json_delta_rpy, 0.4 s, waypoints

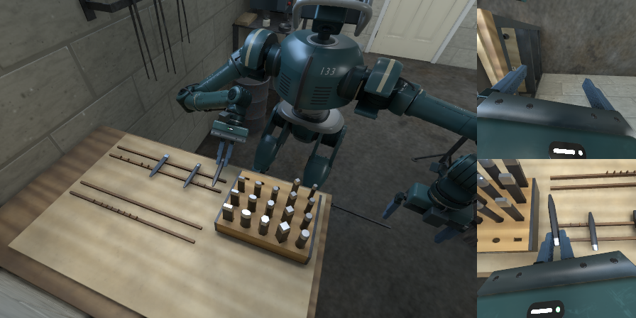R 450 -114 97, 70 13 -71, 32 -94 13, 13. L 379 420 114, 0 0 -100, 0 100 0, 110. Base. Camera 852 190 664, -58 -35 -74, -53 85 1

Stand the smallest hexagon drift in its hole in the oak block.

{"right": {"position": {"x": -0.9, "y": 33.1, "z": 67.8}, "rotation": {"roll": -25.5, "pitch": 1.0, "yaw": 26.2}, "grip": 0.00}, "left": {"position": {"x": -0.3, "y": 0.2, "z": 0.0}}, "base": {"forward": 0.0, "left": -0.3, "turn_left": 0.0}}
